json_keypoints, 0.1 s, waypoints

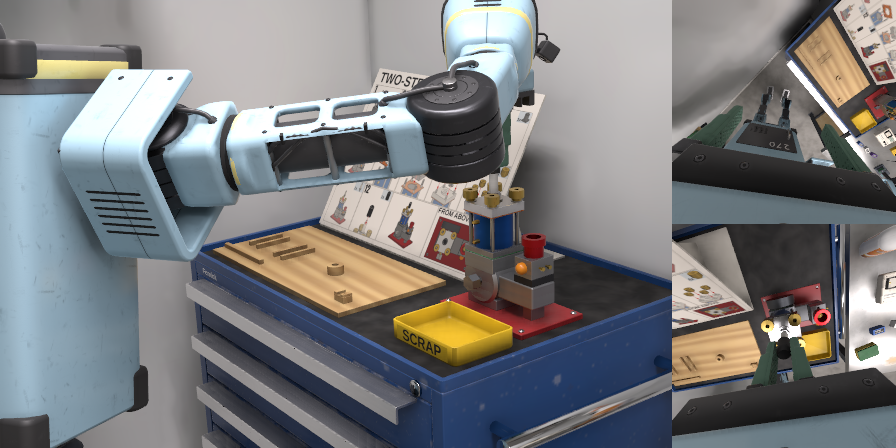R 365 -546 218, 0 0 -100, -56 -83 0, 18. L 361 -10 478, 0 0 -100, 0 -100 0, 110. Base. Camera -997 -889 558, 88 37 -29, 37 -93 -6
{"right": {"points": [365.3, -545.7, 337.5, 375.9, -530.0, 217.5, 354.4, -561.5, 217.5]}, "left": {"points": [360.3, -10.7, 597.9, 360.8, -75.5, 477.8, 360.8, 54.5, 478.0]}, "base": [0.0, 0.0, 0.000]}

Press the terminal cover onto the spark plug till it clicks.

{"right": {"points": [365.4, -545.7, 333.5, 373.0, -534.3, 213.5, 357.4, -557.2, 213.5]}, "left": {"points": [360.4, -10.1, 598.0, 360.5, -75.1, 478.0, 360.5, 54.9, 478.0]}, "base": [-0.5, -0.5, 0.000]}
